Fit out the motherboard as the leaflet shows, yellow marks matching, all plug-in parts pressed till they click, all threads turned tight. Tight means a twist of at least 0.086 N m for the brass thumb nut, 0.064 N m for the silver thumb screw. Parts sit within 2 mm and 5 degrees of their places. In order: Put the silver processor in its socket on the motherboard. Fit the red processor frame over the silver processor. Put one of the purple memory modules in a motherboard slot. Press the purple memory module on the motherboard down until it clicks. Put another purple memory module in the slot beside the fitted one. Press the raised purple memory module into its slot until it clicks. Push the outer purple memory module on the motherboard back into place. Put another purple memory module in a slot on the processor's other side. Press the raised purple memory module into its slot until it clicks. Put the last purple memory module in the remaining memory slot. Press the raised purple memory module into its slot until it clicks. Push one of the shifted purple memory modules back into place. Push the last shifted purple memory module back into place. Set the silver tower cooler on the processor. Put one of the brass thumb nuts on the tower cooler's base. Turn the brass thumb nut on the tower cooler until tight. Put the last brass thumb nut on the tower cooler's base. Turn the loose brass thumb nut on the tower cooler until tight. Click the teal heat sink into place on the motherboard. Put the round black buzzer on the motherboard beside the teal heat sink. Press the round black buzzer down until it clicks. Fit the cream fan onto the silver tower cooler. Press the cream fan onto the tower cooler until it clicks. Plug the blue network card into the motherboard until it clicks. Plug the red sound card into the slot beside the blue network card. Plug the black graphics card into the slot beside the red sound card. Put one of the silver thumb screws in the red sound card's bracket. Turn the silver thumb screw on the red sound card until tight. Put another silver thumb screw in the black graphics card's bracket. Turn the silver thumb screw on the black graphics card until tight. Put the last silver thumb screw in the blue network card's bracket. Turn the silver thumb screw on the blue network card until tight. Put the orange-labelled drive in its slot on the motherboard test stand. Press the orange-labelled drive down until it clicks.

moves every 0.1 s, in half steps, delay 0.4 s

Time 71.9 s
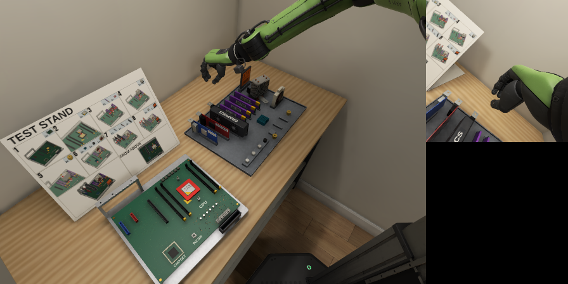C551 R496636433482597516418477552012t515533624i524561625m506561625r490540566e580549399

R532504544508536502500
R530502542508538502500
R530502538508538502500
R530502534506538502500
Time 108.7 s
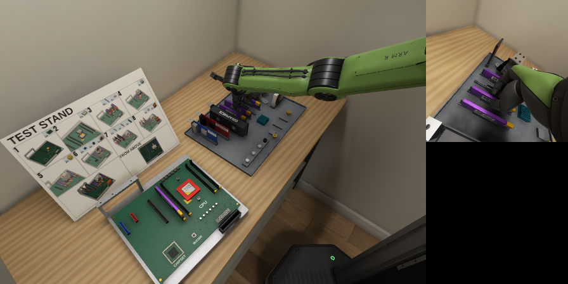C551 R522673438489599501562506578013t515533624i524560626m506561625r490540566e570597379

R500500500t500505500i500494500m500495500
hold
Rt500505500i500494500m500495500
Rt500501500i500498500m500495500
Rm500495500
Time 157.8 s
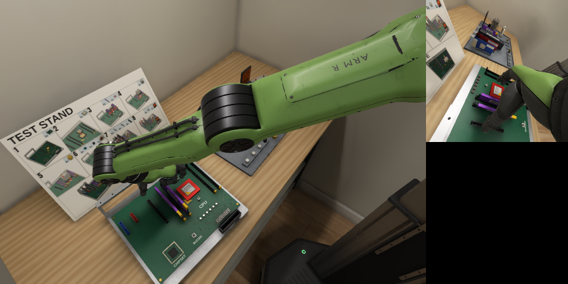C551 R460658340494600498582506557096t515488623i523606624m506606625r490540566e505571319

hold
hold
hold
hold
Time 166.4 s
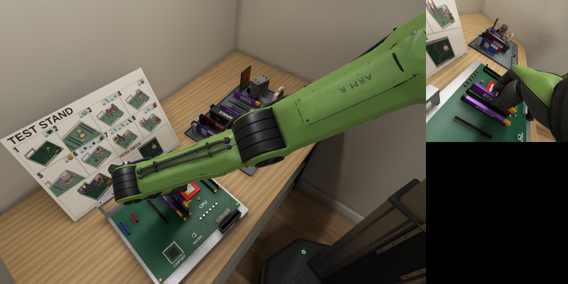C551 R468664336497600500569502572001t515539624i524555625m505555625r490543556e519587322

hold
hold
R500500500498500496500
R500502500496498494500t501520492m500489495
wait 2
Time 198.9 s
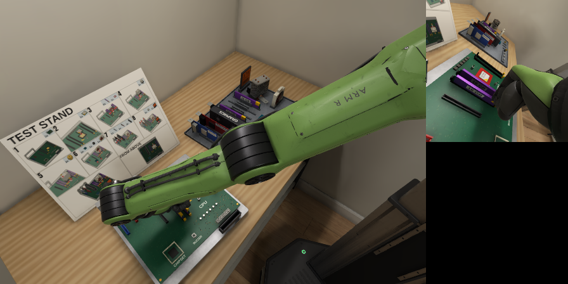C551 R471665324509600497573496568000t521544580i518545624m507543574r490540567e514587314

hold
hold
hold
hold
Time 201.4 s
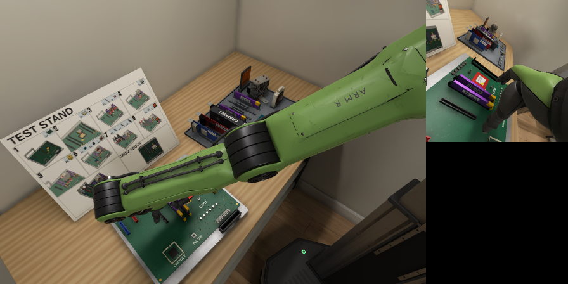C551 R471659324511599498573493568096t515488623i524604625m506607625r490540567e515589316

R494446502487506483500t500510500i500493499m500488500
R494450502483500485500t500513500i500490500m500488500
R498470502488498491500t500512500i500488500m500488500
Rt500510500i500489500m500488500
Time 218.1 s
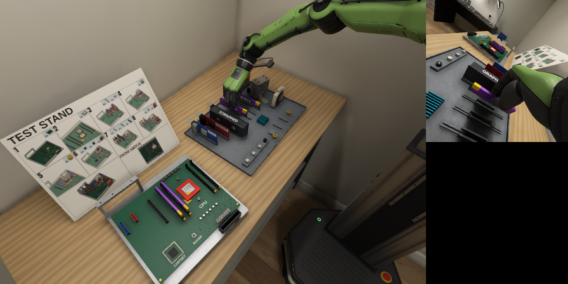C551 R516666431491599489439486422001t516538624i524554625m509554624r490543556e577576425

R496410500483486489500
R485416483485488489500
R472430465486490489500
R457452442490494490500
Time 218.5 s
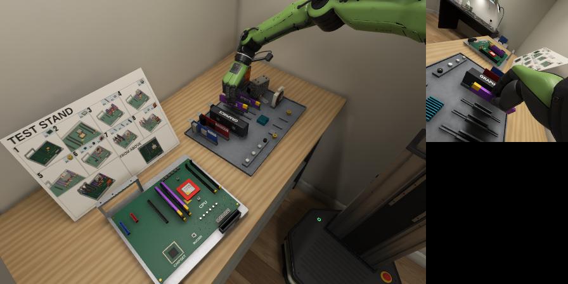C551 R516659432496599484441484420001t516538624i524554625m509554624r490543556e574574424

R448474425494496492500
R446486417496498494500
R450486415498498494500
R456484414498498494500
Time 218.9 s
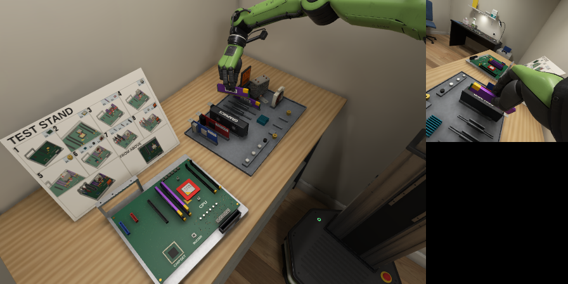C551 R513642428505596473447480417001t516538624i524554625m509554624r490543556e568568422

R460484412500498494500
R464484410500498492500
R470482408500500492500
R476482407498500494500
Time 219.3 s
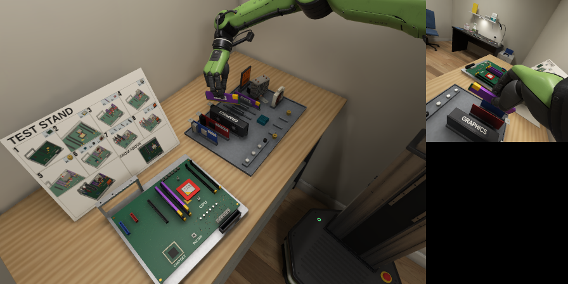C551 R502637411511595471448480417001t516538624i524554625m509554624r490543556e561562418

R481482405500498494500
R487482403500498494500
R495480404500498492500
R501480404502500492500
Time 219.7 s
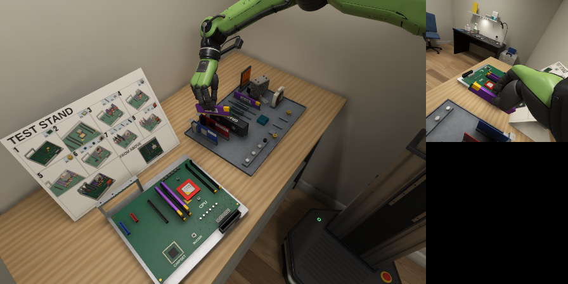C551 R495634392518594471448484416001t516538624i524554625m509554624r490543556e555556414

R504482412502500494500t505530485i496485493m496485492
R505488444500500496500
R501496480
Rm499486493
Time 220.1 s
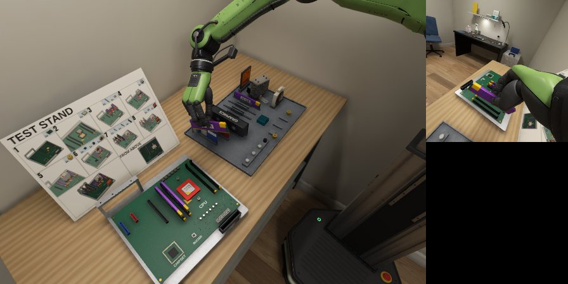C551 R492630372523593472449487415001t516538624i524554625m509554624r490543556e550549409

R500500502
hold
R502508498m496485491e500508500
R502524498e500524500
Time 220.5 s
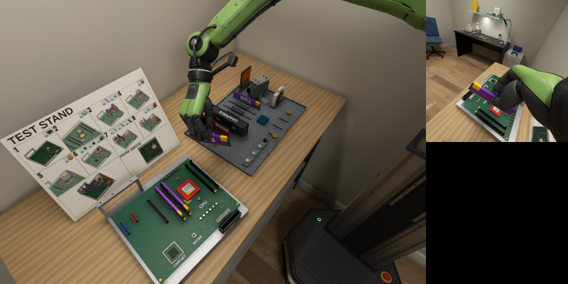C551 R493628359526593473448490415001t516538624i525554625m506554625r490543556e547544406

R500542500e500538500
R498552502e500546500
R498554502e500548500
R498548500e500546500
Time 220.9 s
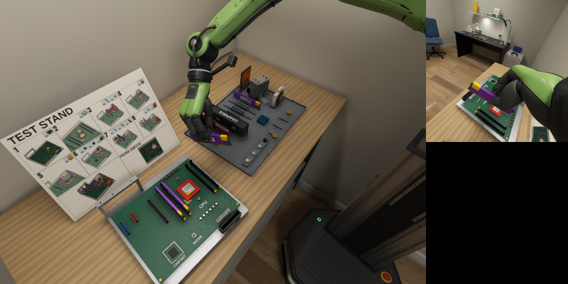C551 R493628360526592473448490415001t517538624i525554625m509554625r490543556e547545406

R500538498e498542498
R498520498e498528498
hold
hold
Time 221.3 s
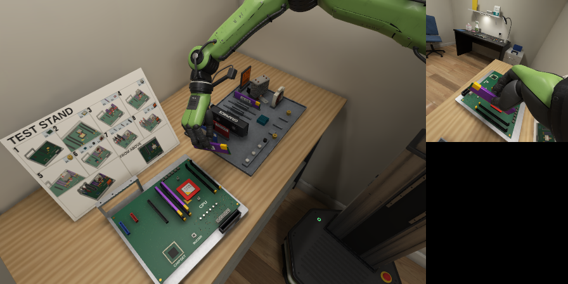C551 R493638360526593473448490415001t516538624i525554625m508554625r490543556e547555406

hold
hold
R500504498502500502500
R488514491506506508500
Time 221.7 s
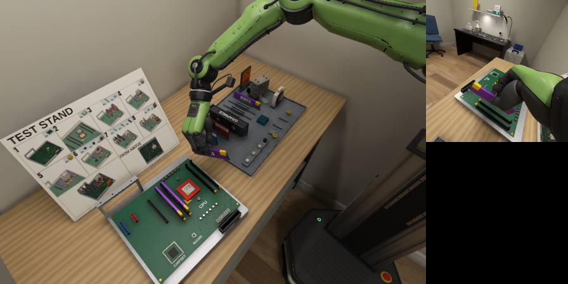C551 R492644360526592472448490415001t516538624i525554625m508554625r490543556e547561406

R481524485509514514500
R485538487513516517500
R496548494513514517500
R502548498513514517500
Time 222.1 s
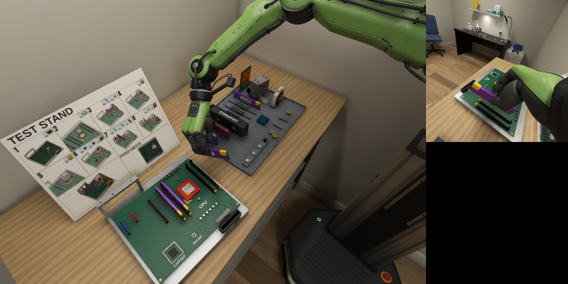C551 R493644360526593473448490415001t516538624i525554625m508554625r490543556e547561406

R502544498511516519500
R502538498513516519500
R504532498513514517500
R506526498513514517500
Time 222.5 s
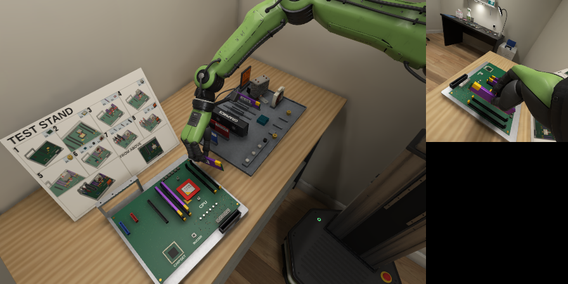C551 R489652358513597479441491420001t516538624i525554625m508554625r490543556e547561406

R506520498513514515500
R504512498508510510500
hold
R500500500500500500500
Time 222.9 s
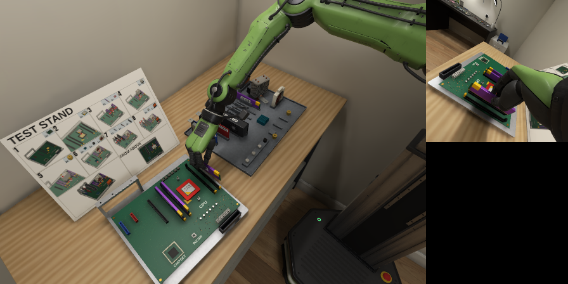C551 R489660358499599487434490426001t516538624i525554625m508554625r490543556e549564409

hold
hold
R502502502496498506500
R504504504494496510500
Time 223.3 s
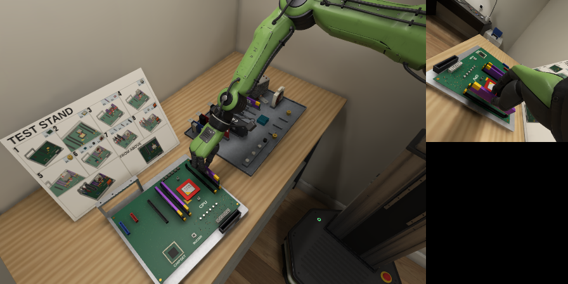C551 R490663358490599494429489430001t516538624i525554625m508554625r490543556e551566410

R504504504494496508500
hold
hold
Ri496486494
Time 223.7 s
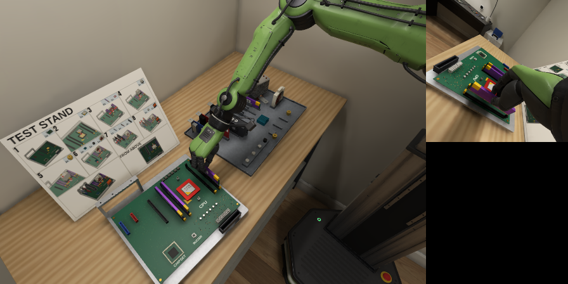C551 R490663358490599493430488430001t516538624i525554625m508554625r490543556e552567411

hold
R502500500500500502500
R502502500498500502500
R502502500498500502500
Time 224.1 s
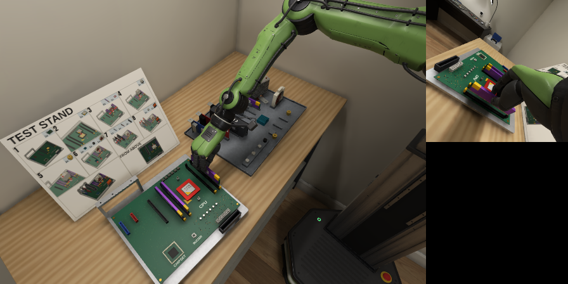C551 R490664358487599490432483429001t516538624i525554625m508554625r490543556e554571414

R500500500
hold
hold
R500498500500500498500
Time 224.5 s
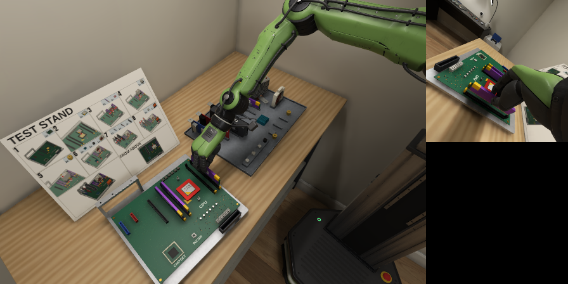C551 R490664358486598489432482429001t517538624i525554625m508554625r490543556e555572414

R500496500502500498500
hold
hold
hold
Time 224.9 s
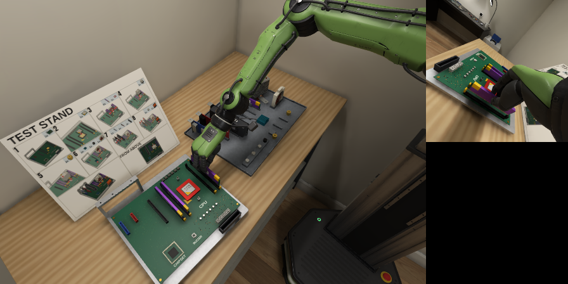C551 R490664358485598489432482429001t517538624i525554625m508554625r490543556e556573415

R500504500
R500512500e498512498
R498520498e498518498
R498516498e498516498
hold
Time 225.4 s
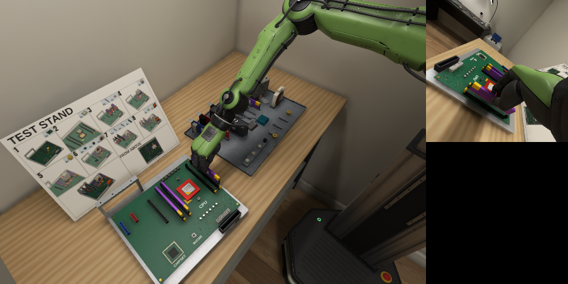C551 R490664358486598490432483429001t517538624i525554625m508554625r490543556e555571414

R500502502
hold
hold
R500500500500500498500
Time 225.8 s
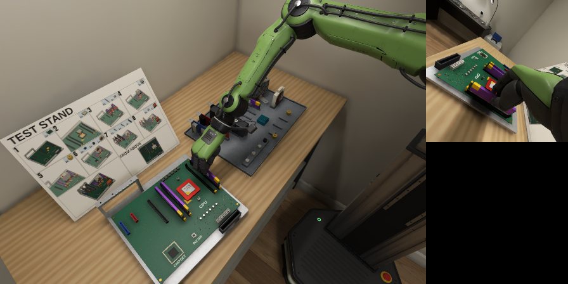C551 R490667358486598490432483429001t517538624i525554626m508554624r490543556e554575414

hold
R502502500
hold
hold
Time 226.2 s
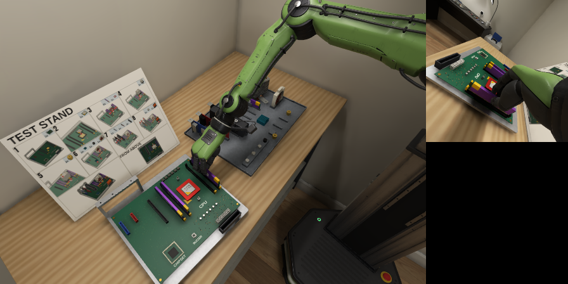C551 R490667358486598490432483429001t517538624i525554626m508554624r490543556e555575414

hold
hold
R500502500
R500508500e498508500
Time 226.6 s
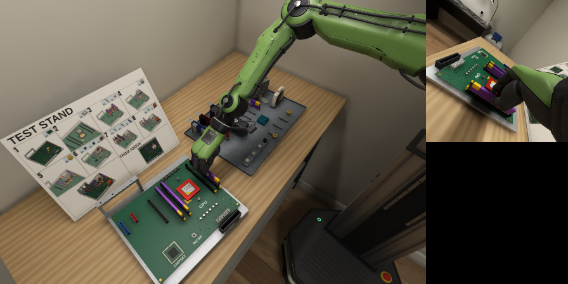C551 R490667358487599490432484429001t517538624i525554626m508554624r490543556e554574414

R500512498e500512500
hold
R502506500
hold
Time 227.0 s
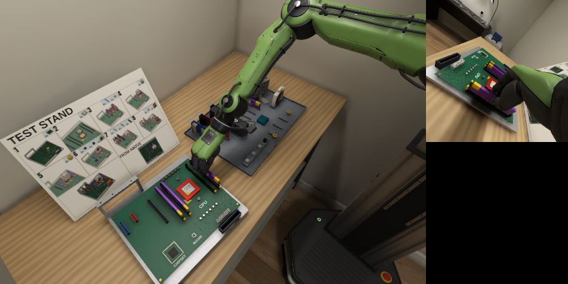C551 R490667358487599490432483429001t517538624i525554626m508554624r490543556e554574414

hold
R504506502500500498500
R504506504500498496500
R506506504500496494500
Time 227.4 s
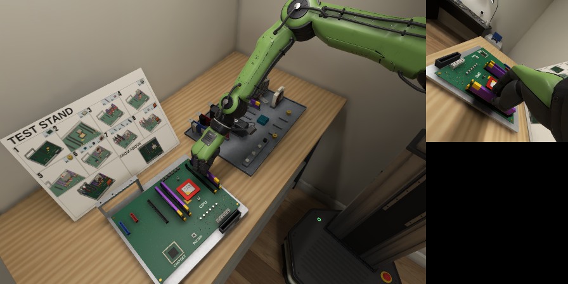C551 R490668358487599490432483429001t517538623i525554625m508554624r490543556e554576413

R506506504
Rm497486493
hold
R502508502500502500500
R502508500500504502500
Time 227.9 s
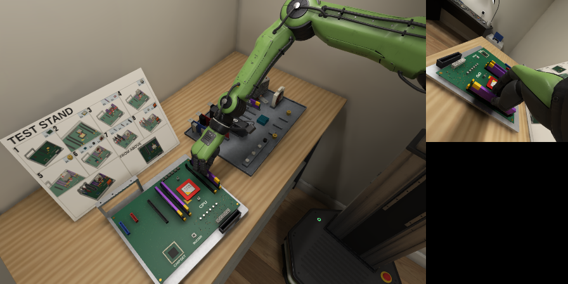C551 R490668358489599490433485428001t517538623i525554626m508554624r490543556e553575413

R500506498500504506500
R500506498500504506500
R500506498
R502506498i496487494m496485492
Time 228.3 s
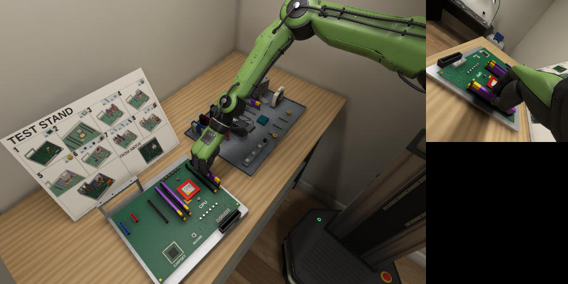C551 R490668358489599489433485427001t517538624i525554626m509554624r490543556e553575413

hold
Rm497486493
Rm500489495
R500506502500500500500m502492497
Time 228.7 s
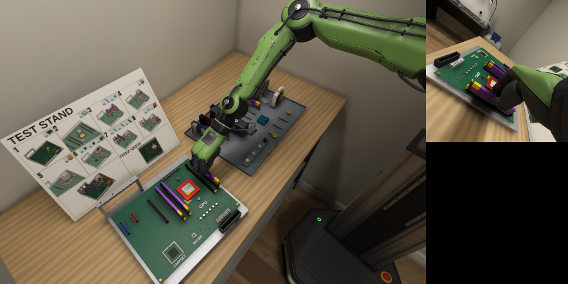C551 R490668358486598489431482429001t517538624i525554625m509554625r490543556e555577414

hold
R502500500i495485493m502489495
R502496500t504528486m501487493
R502494500
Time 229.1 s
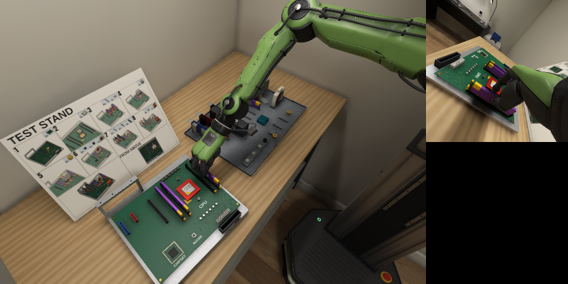C551 R490668358486598489431482429001t515539623i525554625m502554625r490543556e555577414

Ri496483493m499485492
R502496500
Rm497484491
Ri494486493m495483490
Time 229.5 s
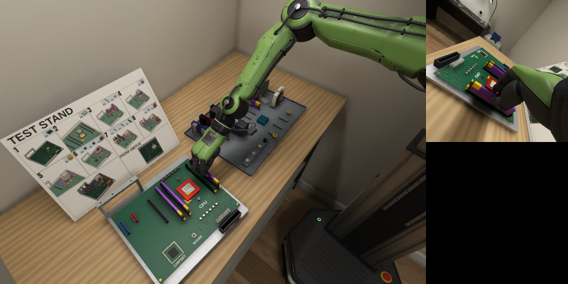C551 R490668358485598490431482429001t516540623i525556626m506556626r490543556e555576414

hold
R502500500
R500500502500498502500i494485493m496484491
R498498502
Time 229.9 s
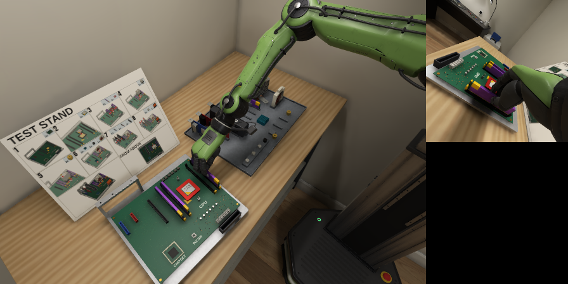C551 R490668358485598490431482430001t518539623i528555626m509555625r490543556e555576414

R498496502500500498500
R496496502t502528486i496483492
hold
R500498502500500500500i498482492m496483491
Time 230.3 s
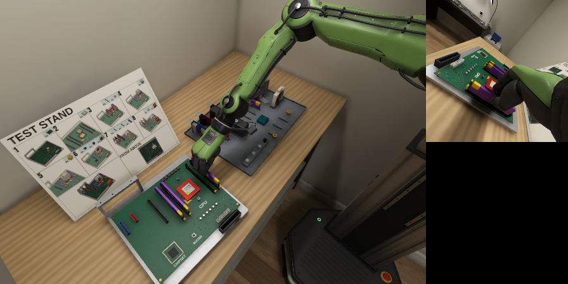C551 R490668358485598489432482429001t517539623i525555625m509555625r490543556e555576414

Ri499481491m496484491
Ri498482492m498485492
Rt501529486i495487495m500489495
hold
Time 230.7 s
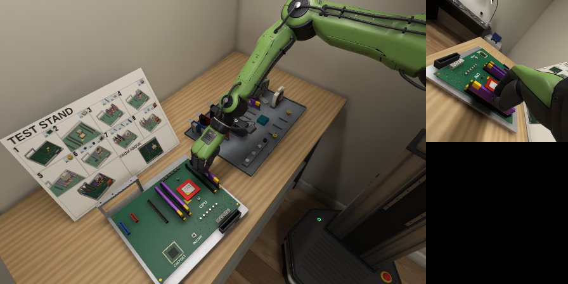C551 R490667358486598489432483429001t518539623i520555625m509555625r490543556e555575414

R500500500500498498500t500529486i497485493m500489494
R498498502502496496500
R500498502502496496500
R500498500i495487494
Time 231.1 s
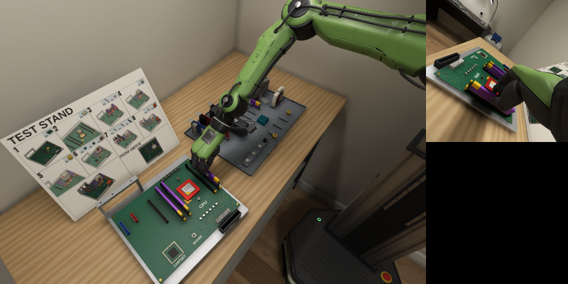C551 R490667358486598489432482429001t518539623i523555625m505554626r490543556e555575414

hold
hold
R500498500500498500500t499528486i496485493
hold
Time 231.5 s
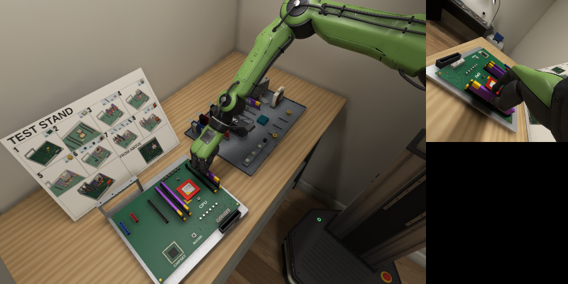C551 R490667359488599490433485427001t518538624i526554625m505554625r490543556e554573413

R500498502500498500500
Ri497483492
hold
Rt499528486i496485493m501488493
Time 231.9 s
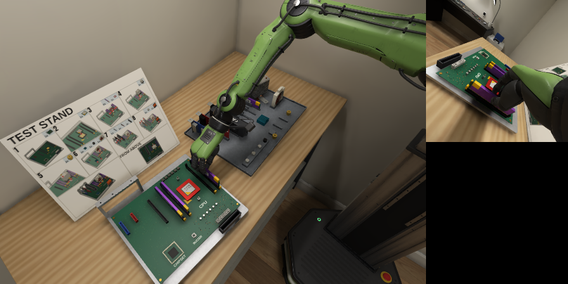C551 R490667358489599490434485427001t517539623i523555625m505554625r490543556e553573413

R500500500t498528486i495487494
R502506500e500506500
R500512500i497484493m498486492e500512500
R500514500e500514500
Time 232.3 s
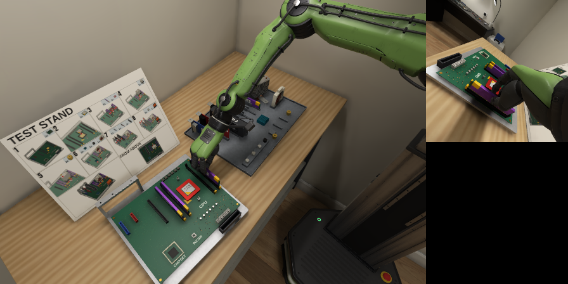C551 R490667359489599489434485426001t518539623i526555625m505554625r490543556e553573413

Rt497528486i496486494
R502506500i495488495m499487493
hold
Ri496486494
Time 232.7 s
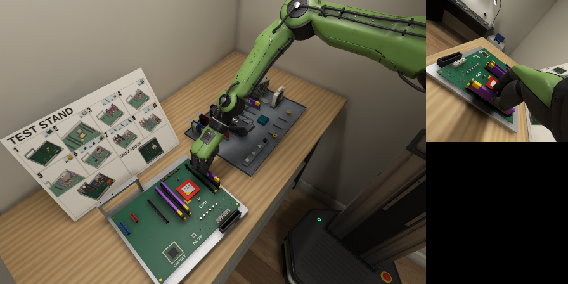C551 R490668359488599489434484426001t517539623i526555625m507554625r490543556e553574413

Ri496485494m497486493
R502506500500500498500
R504506502500500496500i495486494m496485492
hold
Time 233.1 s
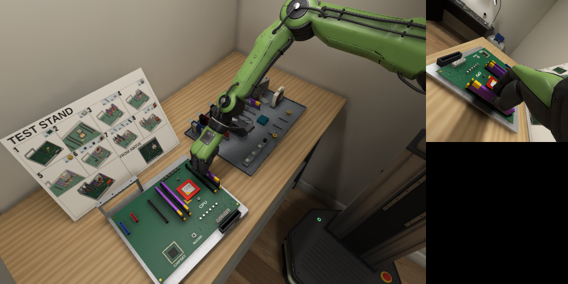C551 R490668359488599490434484426001t517539623i525555625m509554625r490543556e553575413

R504506504498500496500
hold
R504506504500498498500
hold
R504506504
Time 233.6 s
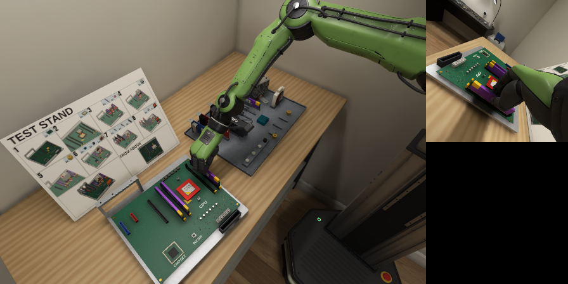C551 R490668359490599490434485426001t517539623i524555625m509554625r490543556e553574412

hold
hold
R502506502500504500500
R500506500500506500500
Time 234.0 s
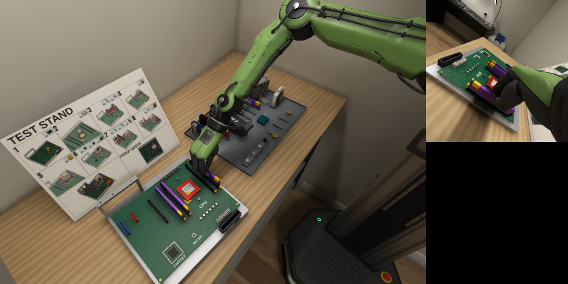C551 R490668359491599489434486426001t517539623i524555625m509554625r490543556e553574412

R500506500502504502500
R500506500502502502500
R500506500500502502500
hold
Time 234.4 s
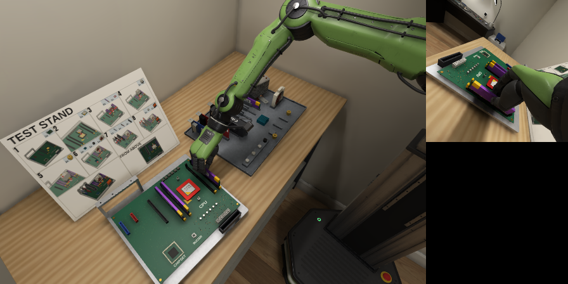C551 R490668359491599489434485427001t517539623i524555625m509554625r490543556e553575412

Rt496528487m496484491
hold
hold
Rm499487493
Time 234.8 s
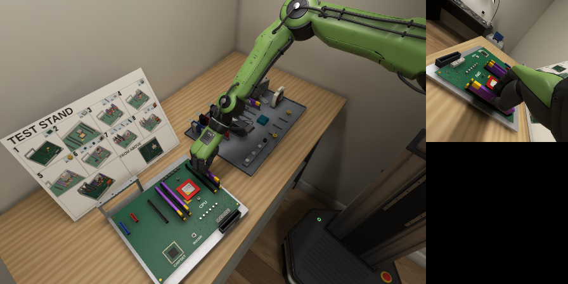C551 R490668359489599489432485428001t517539623i524555625m509554625r490543556e553575413

hold
R498508504
R498512504t498527487i497485494m502489494
R498512504
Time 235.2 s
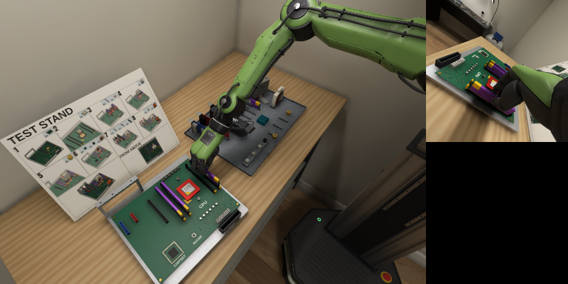C551 R490668358489599489432484428001t516539623i524555625m505554625r490543556e553575413

hold
Ri496486493m500486492
hold
hold
